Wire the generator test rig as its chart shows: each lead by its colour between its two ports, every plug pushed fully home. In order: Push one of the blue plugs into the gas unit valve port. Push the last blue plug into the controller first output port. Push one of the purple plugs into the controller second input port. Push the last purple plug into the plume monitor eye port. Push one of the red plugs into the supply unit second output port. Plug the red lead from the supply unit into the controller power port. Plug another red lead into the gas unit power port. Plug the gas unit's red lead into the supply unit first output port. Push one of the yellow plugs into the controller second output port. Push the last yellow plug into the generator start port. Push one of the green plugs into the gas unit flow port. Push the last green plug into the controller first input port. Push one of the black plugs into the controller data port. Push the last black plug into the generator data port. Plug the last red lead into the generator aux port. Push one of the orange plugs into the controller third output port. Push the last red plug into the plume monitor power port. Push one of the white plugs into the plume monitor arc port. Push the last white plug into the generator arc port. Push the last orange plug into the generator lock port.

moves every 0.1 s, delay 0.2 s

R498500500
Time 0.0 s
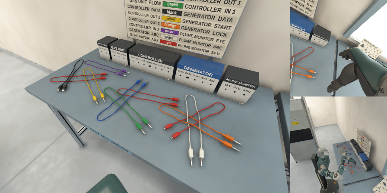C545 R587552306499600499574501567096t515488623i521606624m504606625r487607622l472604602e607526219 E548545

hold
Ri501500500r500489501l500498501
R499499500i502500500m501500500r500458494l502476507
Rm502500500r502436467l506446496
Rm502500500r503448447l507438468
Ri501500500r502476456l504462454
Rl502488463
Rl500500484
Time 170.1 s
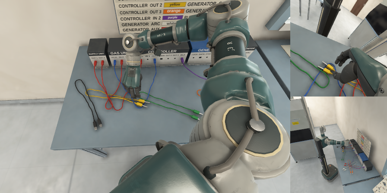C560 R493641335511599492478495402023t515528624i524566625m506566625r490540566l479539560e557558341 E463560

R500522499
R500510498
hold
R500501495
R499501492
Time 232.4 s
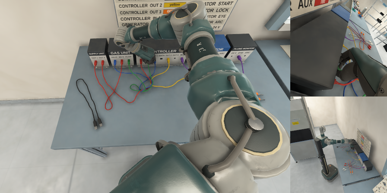C560 R504647393505599511600495498007t514536624i524559626m506557625r490542556l478542551e534561346 E463560

hold
R500499498r500501500
R500498498t502513495i498493497m500494497r500500502l501499501
R500494495t501501499i499501499m500502499r500499504l501497503
R500488492t500493501i500506500m500508500r500499506l501498507
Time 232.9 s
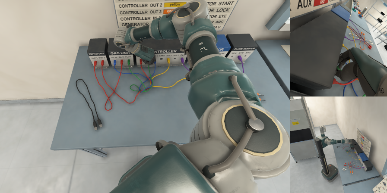C560 R504647391505599512600495498007t515536624i524559626m506557625r490543556l478542551e535561345 E463560

R498479485500502500500t500492501i500506500m500509500r500499504
R496473479500506500500t500491501i500505500l500500504e507484500
R491478474500513500500t500496500i500502500m500503500r500500502
R484486472500520500500r500500502l500500502
R476494469499527500500r500500502
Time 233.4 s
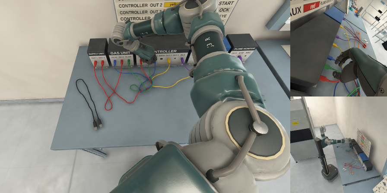C560 R503638385506599512600495492023t515528625i524566625m506566625r490541562l479539558e539556345 E463560

R472498466499533500500m500499500r500500502e476506500
R471500464500535500500e475502500
R471499464500535500500r500499501
R472499465500535500500r500499501
R472500465499536500500
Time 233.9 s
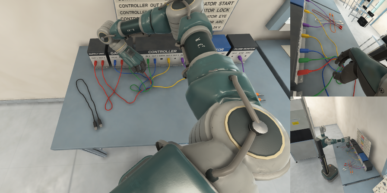C560 R490636367511599507581495441023t515527624i524566625m506566625r490541565l479539560e530556345 E463560

R471501464499536501500
R471501464500536501500
R472500465500536501500
R472500465500536501500
R471500464500536501500
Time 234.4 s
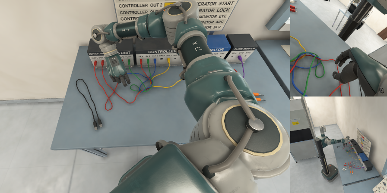C560 R475636349513599499527495404023t515527624i524566625m506566625r490540566l479539560e528560345 E463560

R471501464500536501500
R471501465499536501500e514499500
R472500465499536501500e514497500
R472500465500536501500e516500499
R472501465501536501500e513500499
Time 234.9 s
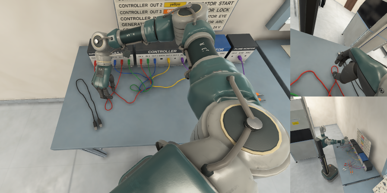C560 R459636330510599490463495407023t515527624i524566625m506565625r490540566l479539560e534562345 E463560

R473505466501534501500e504497500
R475511469500531502500e495493501
R480521475500524502500e490497501
R486527482500517502500e486504500
R493525490500509501500e491506500
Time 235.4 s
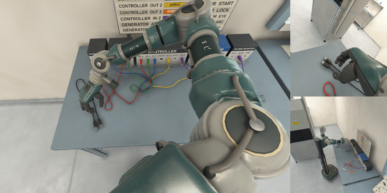C560 R445639313503599487417496445023t515527624i524566625m506565625r490540566l479539560e537559345 E463560

R498517496
R500508498501501501500
hold
R500500498
R500500499500500500500
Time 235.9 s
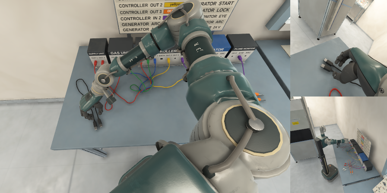C560 R443648310501599487411495455023t515527624i524566625m506565625r490540566l479539560e532561345 E463560

hold
hold
R498500502
R497501506
R496504510
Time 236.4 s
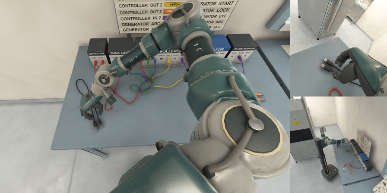C560 R443648310501599487411495455023t515527624i524566625m506565625r490540566l479539560e532561345 E463560

R496509512
R497515508
R499518502
R499515499
R499511498
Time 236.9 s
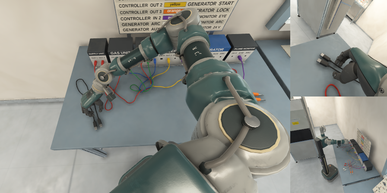C560 R441654315501599486411495455023t515527624i524566625m506565625r490540566l479539560e532566344 E463560

R500507499
R500504499
R499503498
R496503496500499499500m500501501
R494503495t500501500i499500500
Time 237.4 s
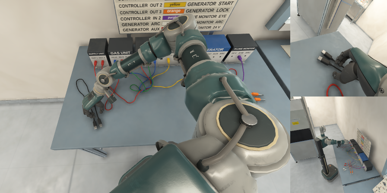C560 R440657315500599487411494455023t515527624i524566625m506565625r490540566l479539560e530569344 E463560

R494503494
R499503492t500503500
R504503489m500503501
R509503485m500504501
R512503483
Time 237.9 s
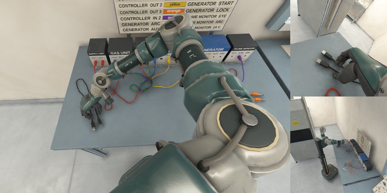C560 R439657313501599487411495455022t514528624i523566625m506564625r490540566l479539560e527569344 E463560

R511503485m501503501
R509503488
Rt500499500
Rt501498500i501499500m501501501
hold
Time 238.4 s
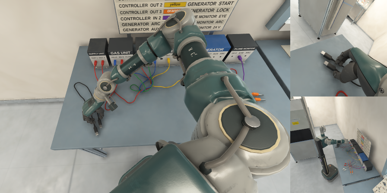C560 R443657308500599487411494455021t515530624i523566625m506567625r490540566l479539560e529566345 E463560

hold
R504503495500503499500t501497501
R505503494500506499500m500500502
R506503493500506499500m500500501e497491501
R506503493500506499500m500499501e498492501
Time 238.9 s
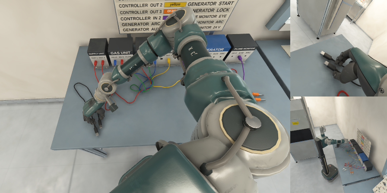C560 R443657307500599487410494458023t515529624i524565625m507567625r490540566l479539560e529565345 E463560

R505503495i500501500
Rt500499500m500498500
hold
hold
R502501482496500499500m500497499e472477499
R504501488497504499500
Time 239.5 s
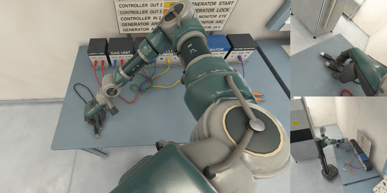C560 R444657306499599487407494464024t515527625i524566625m507568626r490540566l479539560e528561345 E463560

R503502503502506499500e458457493
R503502505503504499500t500499500e488485497
Re500500500
Ri499500500m500501500
Rt499498500
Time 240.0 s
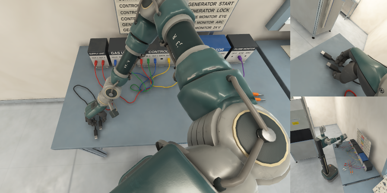C560 R446657305499599486405494469022t516528624i524566625m507565626r490540566l479539560e513546344 E463560

hold
Rt499499500i500498500m500498500
Rt499503501i500495500m500495500
hold
R500501499i500495500m500495500
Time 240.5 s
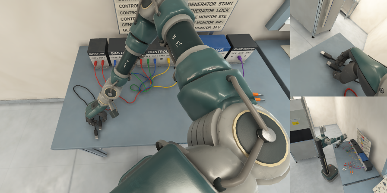C560 R446658305499599486405495469022t516529624i523566625m507565625r490540566l479539560e512546343 E463560

Rt499505500i500495500m500495500
Rt499506500i500495500m500495500
Rt499507500i500494500m500495500
Rt499502499i500499500m500494500
Rt499506498i500497499m500499499
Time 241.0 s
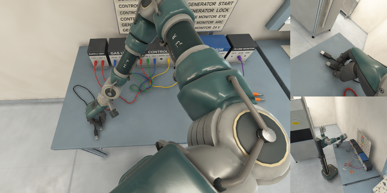C560 R445658305499599487405495469011t516532625i524559626m507557626r490540566l479539560e512546343 E463560

Rt500513496i499494498m499497498r500500499l500500499
Rt501520494i498491497m499495497r500500497l500500497
Rt501522493i498490496m499493496l501500497
Rm500492496r500500497
R500498502500499500500r500500497l501501498
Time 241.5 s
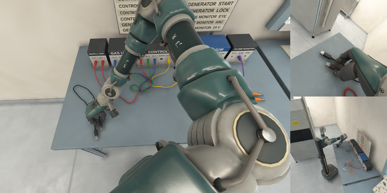C560 R445658305499599487405495469008t516533625i524558626m506555625r490540565l478539559e512546343 E463560

R499493507500498500500l501500498
R498484517500494500500r500500497l500500498
R499475527500489500500t501516495i498492498m499494498r500500497l500500498e555533506
R500468540501482500500l500500498
R498462544500475500500m499494497r500501497l500501498
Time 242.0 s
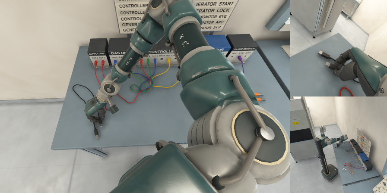C560 R445654309500599486407495465007t515534625i524557626m507555625r490540561l479540555e522550345 E463560

R500459545500471500500t501518494i498490496m499492496l500501498
R503458545500469500500t501520493i498489496l500501498
R511460545500469499500t502521493i498489496m499491496r500501499
R521464546500469499500l500501499
R531472546500468499500r500502499
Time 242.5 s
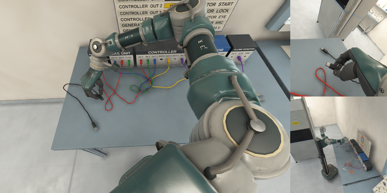C560 R446636333505599488431495427007t515534625i524557626m506555625r490541557l478541552e532558345 E463560

R538481546500468499500
R540489540501469499500
R541495533501469498500e485494499
R542498522501468498500e492491500
R543498512502468498500e506492501
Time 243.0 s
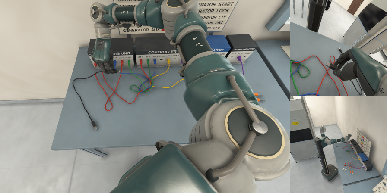C560 R463623358509599492482494402007t515534625i524558626m506555626r490543556l478542551e525555345 E463560

R544499505502468499500
R545500501501468499500
R544500500501469498500
R543500501501469498500
R544503501501468499500
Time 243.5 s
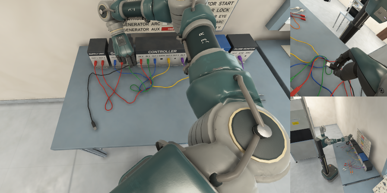C560 R487622365512599499539495408007t515534625i524558626m506555626r490543556l478542551e532550345 E463560

R544507501501468499500
R544514502501469499500
R543521504501469499500
R539526505500469499500
R533528505500469499500
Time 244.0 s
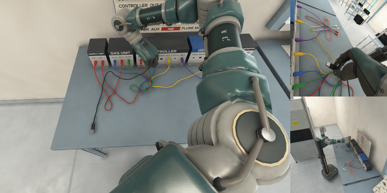C560 R510625367510599507583496445007t515534625i524558626m506555626r490543556l478542551e549547344 E463560

R524527504500472500500
R515523503501476500500
R506517502501482500500
R501511501500489500500
R500505500500495500500t502519493m500492496
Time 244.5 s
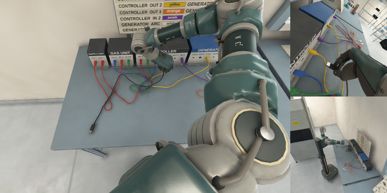C560 R526639371505599511600495495007t515534625i524558626m506555626r490543556l478542551e562551340 E463560

Rt501516495i498491497m500493497
R500499498501500500500
hold
hold
R499499503500501499500
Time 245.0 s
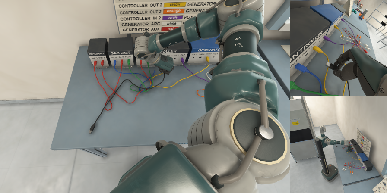C560 R526643371504599512600495505007t515534625i524558626m507555626r490543556l478542551e563551340 E463560

R499499510499502499500
R498499519498503498500
R498499527498503497500
R498501528498502497500
R498503525499502498500t501517495
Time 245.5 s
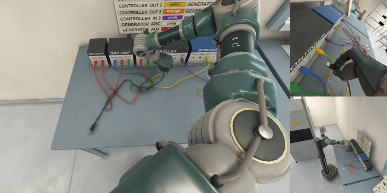C560 R526643376506599510600494503007t515534625i524558626m507555626r490543556l478542551e559552341 E463560

R499505517500501499500t502519494i498490496m499492496
R499507509t501517495i499490497
R500507503t501516495i499491497m499493497
R500504500
R500502501
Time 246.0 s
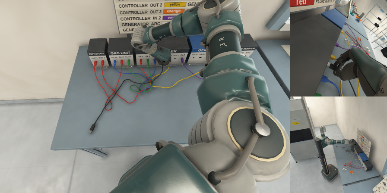C560 R526645387510599508600490500007t515534625i524558626m507555626r490543556l478542551e551554343 E463560

R500500503
R499499503
R499499502
R498499500
hold
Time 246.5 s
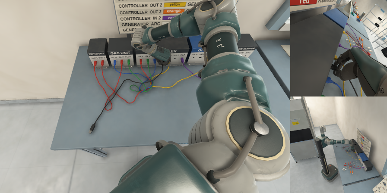C560 R525647389510599508600490500007t515534625i525557626m506555626r490543556l478542551e550555343 E463560

R499499500t501517494m499492496
R499499501t502519494i497490497
Rt502521493i497489496m499491496
Rm500490495
R500499500t502521492i498488495
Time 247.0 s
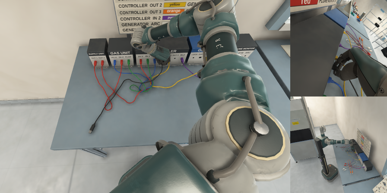C560 R525647390510599508600490500007t515534625i524558626m506555626r490543556l478542551e549556344 E463560

hold
R500499501t502523492i498487495
R499499504t502524491m498490495
R498499507
R497498509
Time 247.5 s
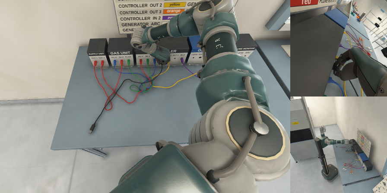C560 R525647390510599508600490500007t515534625i524558626m507555626r490543556l478542551e549556344 E463560

R497498510
R497499512
R497499513
R498498510
R498498508
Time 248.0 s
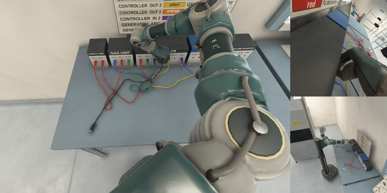C560 R524647394510599507600490500006t513535625i525558626m505555626r490543556l478542551e546557345 E463560

R499499502
R499499497
R499499496
hold
hold
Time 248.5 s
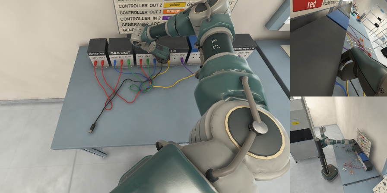C560 R525647393510599508600490500006t513535625i525558626m505555626r490543556l478542551e547557345 E463560

R499498498
R499497498t503516494i497492496m500494496r500499502l500499501
R499495496t502503498i499501499m501503499r500498506l501499502
R500491494t501494499i500507499m501510499l501498507
R500483488t501492500i500507500m501510500l501498505e508489499
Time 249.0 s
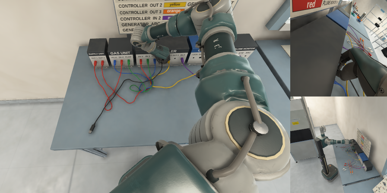C560 R525647392509599508600490500007t514535625i525559626m506556626r490542557l478541551e548556344 E463560

R501478482t500491500i499506499r500500502l500499503
R502479475t500496500i499502500m500503500r500500502l500500502
R502484469l500500502
R502490467t500501500r500500502
R501495468r500500502l500500501
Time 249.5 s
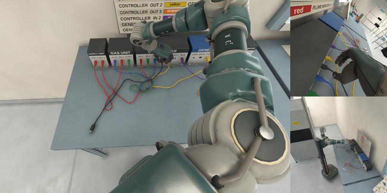C560 R525637384509599509600491500024t515527624i524566625m507566625r490541563l479539558e554550342 E463560

R501498475l500500501
R500500484r500500502
R500500492
hold
hold
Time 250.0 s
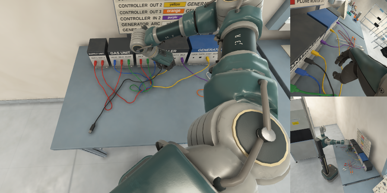C560 R526636372509599509600490500023t515528624i524566625m507566625r490541566l478539559e560549340 E463560

hold
B498498500
B490491500
B480481500
B469471500
B462464500
